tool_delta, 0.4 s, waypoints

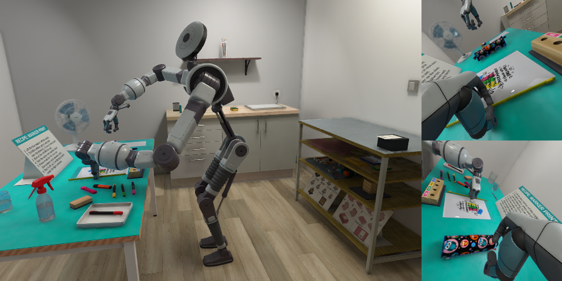R -737 449 1949, 1 100 1, -44 1 -90, 12, tips 24 35 133, 26 81 135, 9 54 93. L -694 621 1503, -1 100 7, 35 7 -94, 0, tips 25 -47 132, 28 -66 134, 9 -56 81. Base. Camera 619, -1 26 97, 100 3 0

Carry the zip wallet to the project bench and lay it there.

R500501500500500499501t500500500i500501500m500500500 L501498487500500500501t501494498i501507498m500500498 B500500500
